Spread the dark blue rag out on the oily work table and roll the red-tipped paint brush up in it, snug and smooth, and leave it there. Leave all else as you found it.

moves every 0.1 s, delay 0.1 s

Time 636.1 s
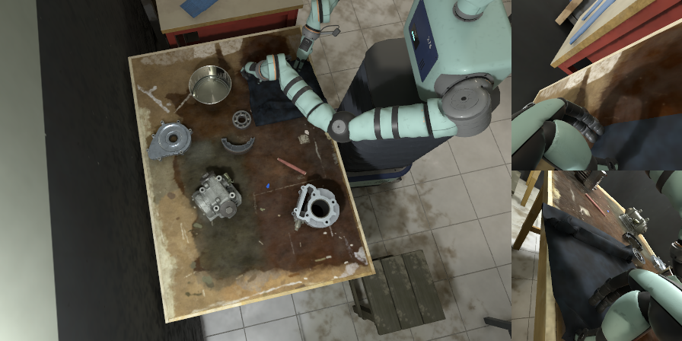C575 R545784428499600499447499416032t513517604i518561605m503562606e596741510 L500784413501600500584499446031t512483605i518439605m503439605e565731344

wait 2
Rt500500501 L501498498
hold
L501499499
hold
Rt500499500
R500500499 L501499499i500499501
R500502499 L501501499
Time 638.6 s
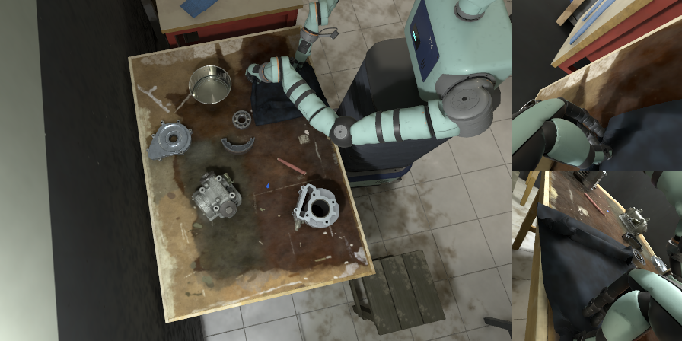C575 R543784425499600499447499415016t512512605i518541605m503540606e593743508 L502784412501600500584500446007t513466605i517442605m503453605e566733341

Rt502522495i499491496m501496497 L501504498t500494500m500499500
Rt503532491i498486493m501493496 Lt500493499i500502500m500502500
Rt504531490i498485492m501492496 Lt501485494i500510498m500507498
R500503499m500492496 Lt502476489i500516495m501511496
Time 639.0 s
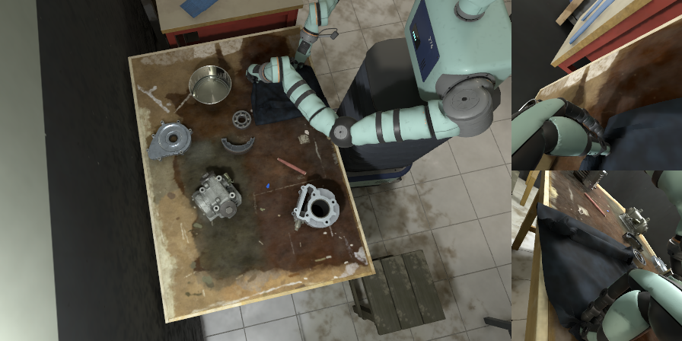C575 R543784425499600499447499416000t512527603i517536603m504537604e593743508 L502784412501600500584499446000t513461605i517445605m503454605e566733340

Rt504524491i498486492m501492496 Lt503473486i499517494m501512495
hold
Rt504523490i498485491 Li499515495
Rt504524490
R501502498 L502502498
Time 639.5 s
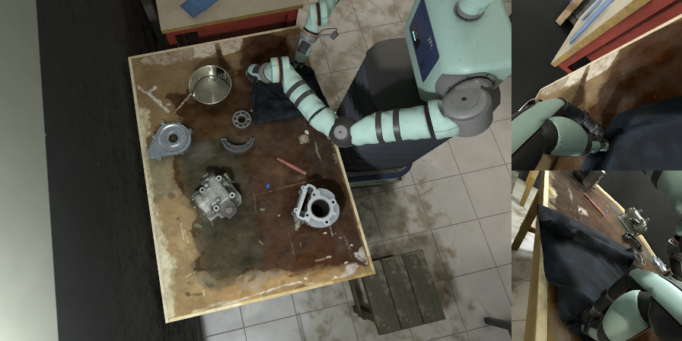C575 R543784425499600499447498416000t512528603i517536603m504535603e594743508 L502784411501600500584499446000t514459604i517448605m504455605e566733340

R503489492 L502490493
R507471484 L503475485
R510459480 L503463481
R511458480 L504461481t502474486
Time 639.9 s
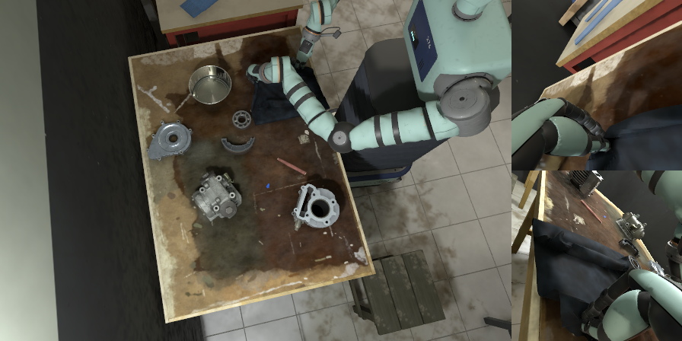C575 R545774420499600498446498416000t512529603i517537604m504535603e588741506 L503775406501600500584499446000t514459604i518448605m504456605e565731333

R508471487 L503474487
L501489495
hold
R500499500
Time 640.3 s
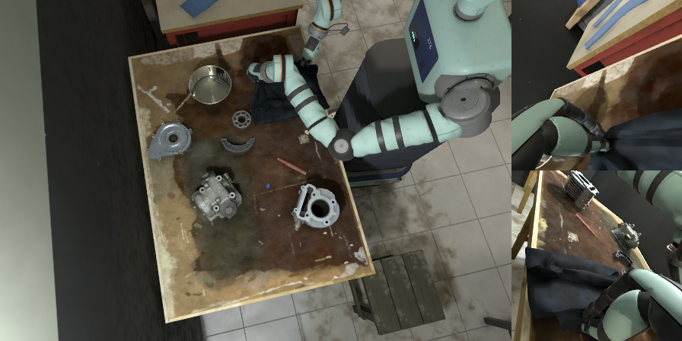C575 R547767417499600498446498416000t512529603i517537604m504535603e584739505 L503769403501600500584499446000t514459604i518448605m504456605e565729330

hold
hold
hold
R505486483503500501500 L505487485503499501500
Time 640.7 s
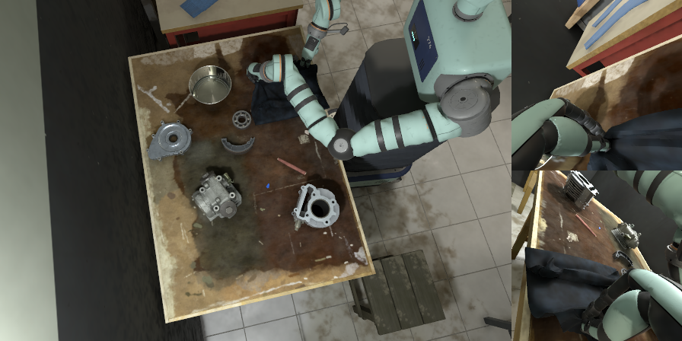C575 R547767417499600498447498416000t512529603i517537604m504535603e584739505 L503769403501600500584499446000t514459604i518448605m504456605e565729330

R510475466506500501500 L509477471505497502500
R511475457508500501500e455496452 L510478462507496502500
R512481455508500501500e459494445 L511484460508496502500
R513490454509500502500e465494442 L512492459508495502500
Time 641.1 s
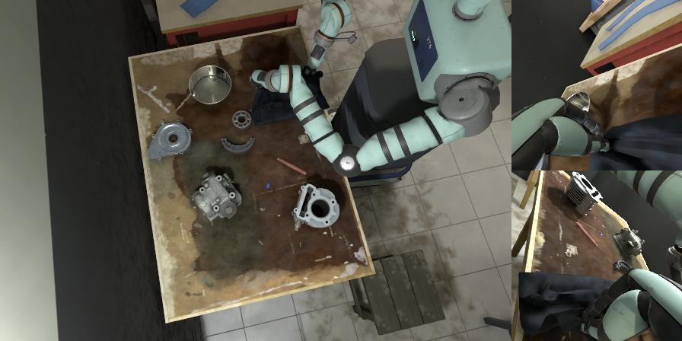C575 R550759403498600507446505416000t512530603i517537604m504535603e570738492 L506761391498600508587506450000t514459604i518448605m504456605e568729318

R514499454509500502500e474495439 L512499458509495501500
R513508455509500502500 L511508459510495501500
R513516457508500502500 L511515461510495501500
R512522464507500502500 L509520467508495501500
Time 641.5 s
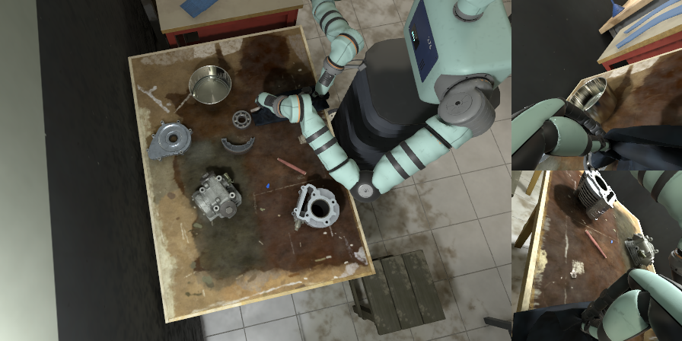C575 R555762381495597523446517418000t512530603i517537604m504535603e558736460 L511764372494597523590515460000t514459604i518448605m504456605e583735297

R509525472506500502500 L507522474507496501500
R507527480504500502500 L505524481505497500500
R507528485503500501500 L503525486504497500500
R506529487502500500500 L502525488504497500500
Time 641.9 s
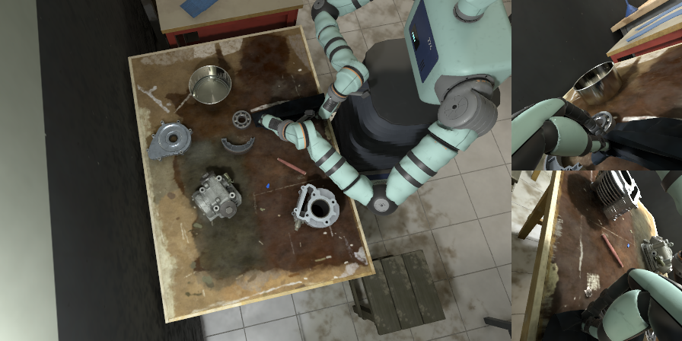C575 R558773371492595531445522419000t512530603i517537604m504535603e561739448 L513774362492595531592519466000t515459604i518448605m504456605e593740292

R506527489502500501500 L503523489504498500500
R504516494 L502514493
R502505499
hold
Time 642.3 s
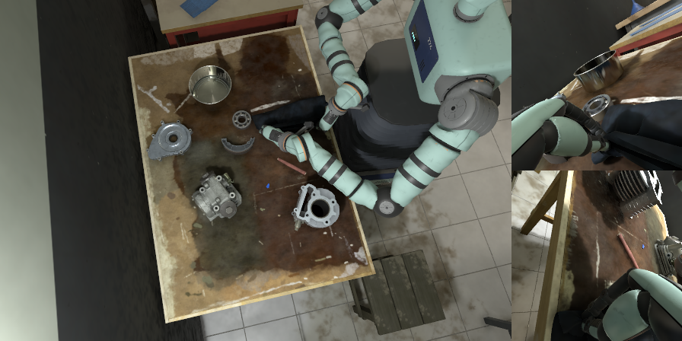C575 R560781367491594533445523420000t512530603i517537604m504535603e563742444 L513781359492593535593520468000t515459604i518448605m504456605e597742291

hold
L501498501
hold
L501498501
L501498502
hold
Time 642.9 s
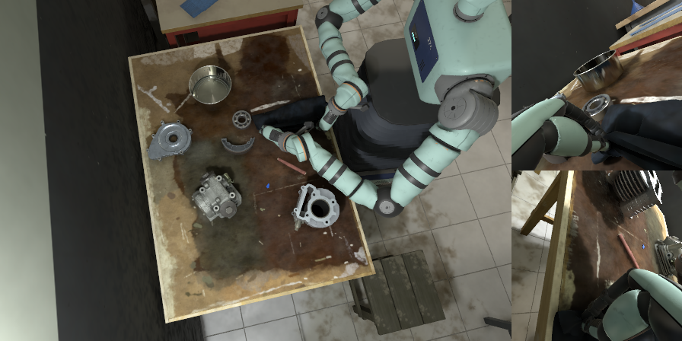C575 R560781367491594533445523420000t512530603i517537604m504535603e563742444 L513781359492593535593520468000t515459604i518448605m504456605e597742291

hold
hold
Rt503521491i498487492m501496497 Lt501477488i499514495m500509495
Rt502512497i499497498m500503500 Lt500490495i500509497m500503497
Rt501502500i500510501m500512501 Lt499506499i500504500m499497499
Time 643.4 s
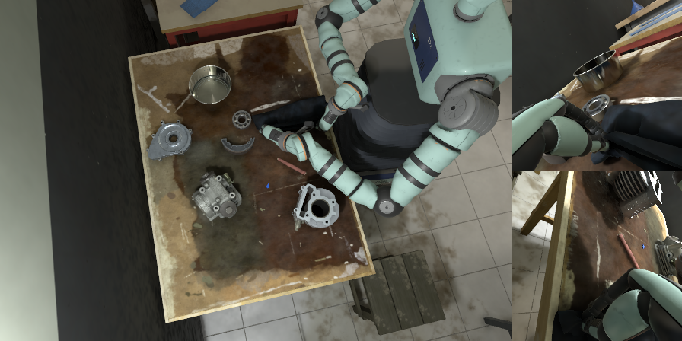C575 R560781367491594533445523420000t512530603i518538604m503535603e563742444 L513781359492593535593520468000t514459604i517448605m504456605e597742292

Rt501498501i500512501m500512501 Lt498512500i500502501m499494500
Rt501496501i501510500m501512501 Lt498512500
Rt500497501m500506501 Lt498509500
Ri500501501 Lt499503500
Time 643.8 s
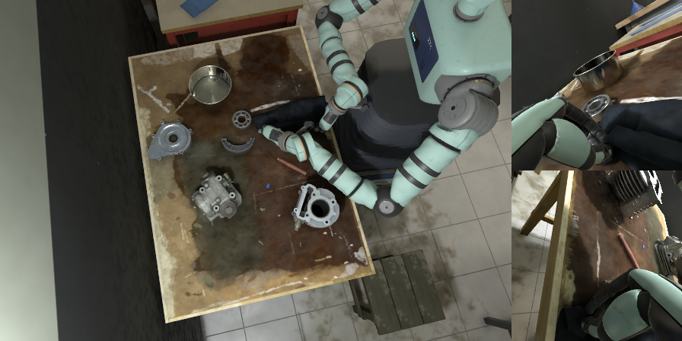C575 R560781367491594533445523420008t513529604i518550605m503549605e563742444 L513781359492593535593520468008t513470604i518450606m503450605e597742292

hold
Rt500496500i500503500m500504500 Lt500503501i500496500m500496500
hold
hold
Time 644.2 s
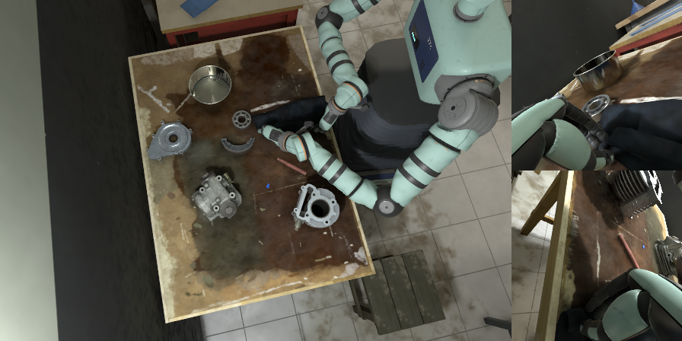C575 R560781367491594533445523420014t513526604i518553605m503553605e563742444 L513781359492593535593520468015t512474605i518447606m503447605e597742292

Lt500502500
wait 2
Rt500495500i500505500m500504500 Lt500504500i500496500m500496500
Li500495500
hold
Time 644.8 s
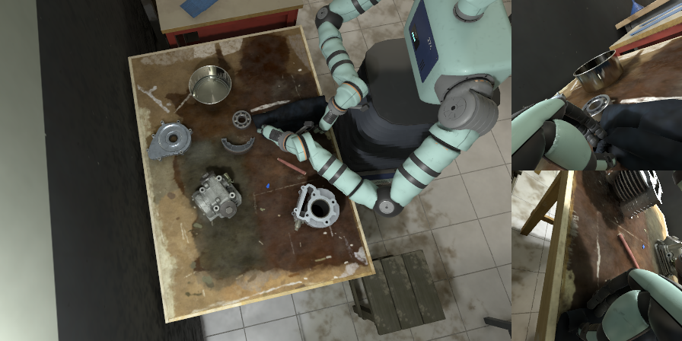C575 R560781367491594533445523420021t513522604i518556605m503556605e563742444 L513781359492593535593520468021t512478605i518444606m503444605e597742292

Ri500501500
hold
hold
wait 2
R501492497t500499500i500501500m500501500 L502492497t501501500m500498500
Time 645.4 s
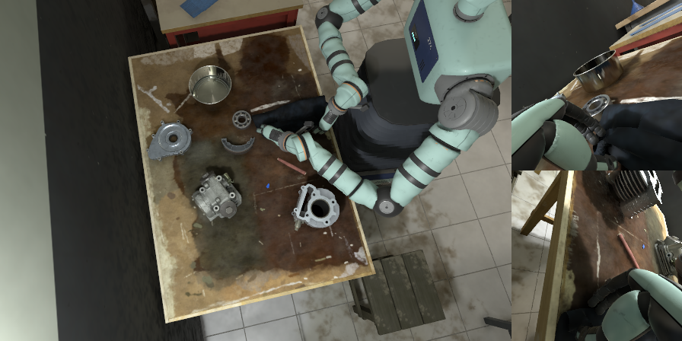C575 R560781367491594533445523420026t512520604i518559605m503558605e563742444 L513781359492593535593520468026t512480605i518441606m503442605e597742292

R502481490 L505481488
R499477491498497499500t500497500i500503500m500503500 L508473482498498499500
R493479499494492497500m500503500 L512473479496495497500
R487483507490489495500t500495500i500504500m500505500 L514474479494493495500
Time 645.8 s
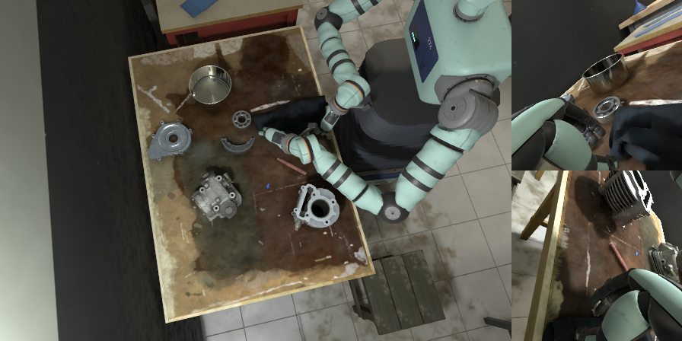C575 R558773364492595529450521416030t512518604i518561605m503561605e561739443 L516772352492594532594517471027t513480605i518441606m503440605e599736285

R483485513488488494500 L515475480492492494500
R481487515488487494500t500495500i500505500m500505500 L515475480492492494500
R480488514488487494500m500503500 L515475478492492494500
R480490512489487495500t500495500i500505500m500504500 L516476478492493494500
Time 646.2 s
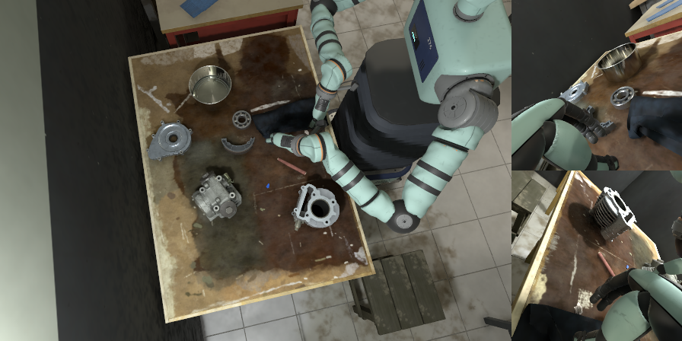C575 R550768369497599510469509405041t512513604i518566605m503566605e559738458 L523762342497598520598507482027t513480605i518441606m503440605e601727277

R479493510491486496500 L516477479492494495500
R477494509494484497500t500495500i500504500m500504500 L516477479493496497500
R476496508497483499500 L516478480494499499500
R475498507499482500500t501496500i500504500m500504500 L516478481494500500500
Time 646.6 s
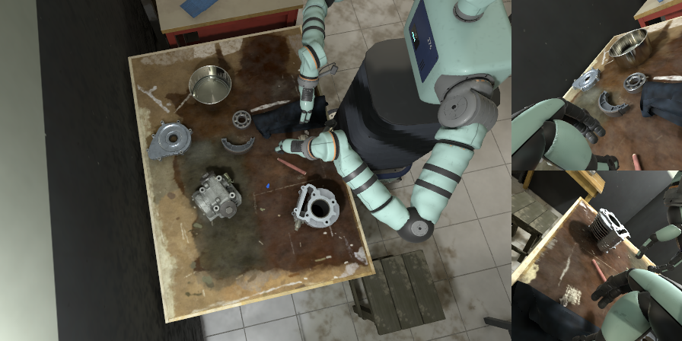C575 R540766372500600500493500400050t512508604i518571605m503570605e557735465 L529752332500600510599501487027t513480605i518441606m503440605e604716271

R475500506500481500500t501497500m500504500 L516478481494500500500
R475500505500481500500t500496500i500504500m500504500 L516479481495500500500
R475500505500481500500t500496500i500504500m500504500 L515479481495500500500
R481500504500486501500 L512483486496500500500
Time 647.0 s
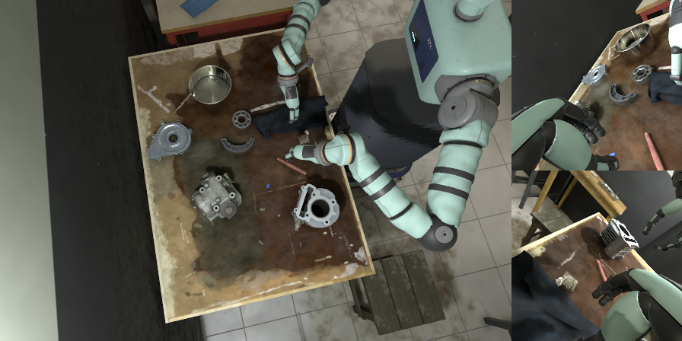C575 R529767375501600500521500402059t513504604i518575605m503575605e554730461 L536743323499600502599501487027t513480605i518441606m503440605e611704265

R491499503500494501500
L502497500
hold
hold
hold
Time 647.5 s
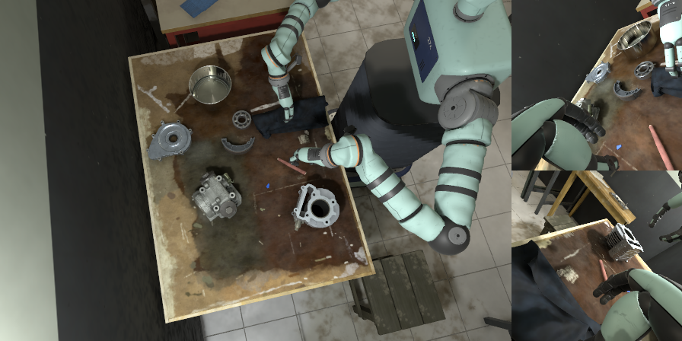C575 R526767375500600501527500404062t513502604i518577605m503576605e553729460 L537742321499600500599501487027t513480605i518441606m503440605e613701265

hold
hold
R501499502
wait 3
R499507507t500498500i500502500m500502500
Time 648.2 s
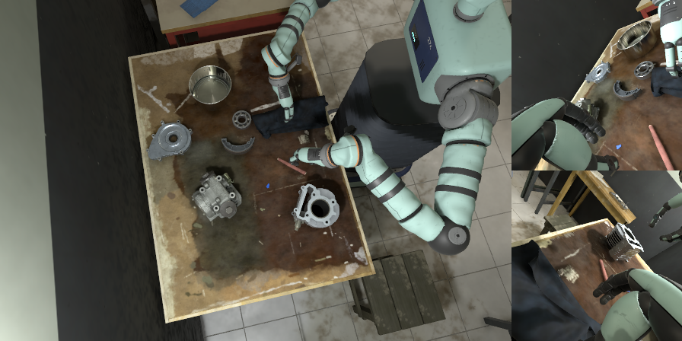C575 R526767375500600501527500404062t513502604i518577605m503576605e553729460 L537742321499600500599501487027t513480605i518441606m503440605e613701265

R497516514
R495520516t500497500i500503500m500503500
R495519515499500500500
R497515509t500498500m500502500
